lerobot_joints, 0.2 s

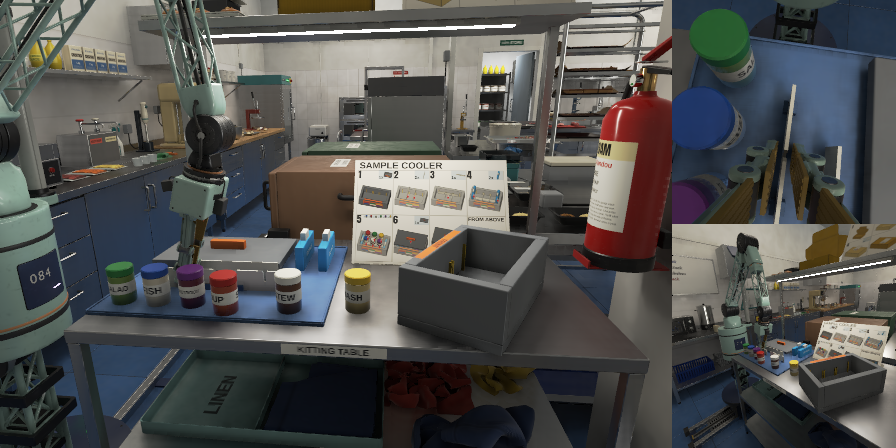R joints 0 41 130 0 26 0, 512 1 907, -28 0 -96, 1 100 0, 17. Torso joints 200. Base. Camera 988 -910 1302, -12 95 -28, 99 12 -2
{"j1.pos": -0.1, "j2.pos": 41.0, "j3.pos": 130.0, "j4.pos": 0.2, "j5.pos": 25.5, "j6.pos": 0.5, "grip.pos": 10, "t1.pos": 199.8, "forward.pos": 0.0, "left.pos": 0.0, "turn_left.pos": 0.0}

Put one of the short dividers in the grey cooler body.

{"j1.pos": -0.2, "j2.pos": 41.0, "j3.pos": 130.1, "j4.pos": 0.1, "j5.pos": 25.2, "j6.pos": 0.6, "grip.pos": 0, "t1.pos": 199.8, "forward.pos": 0.0, "left.pos": 0.1, "turn_left.pos": 0.0}
